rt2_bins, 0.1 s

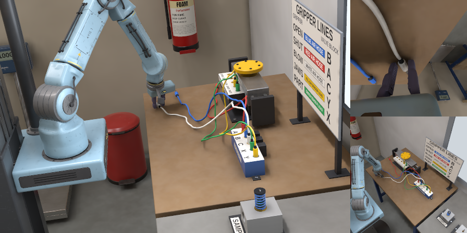R 378 333 16, -9 23 -97, -93 -36 0, 24. Camera 370 -1591 870, 4 90 -43, 99 -9 -11

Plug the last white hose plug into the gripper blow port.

0 128 128 128 128 128 128 251
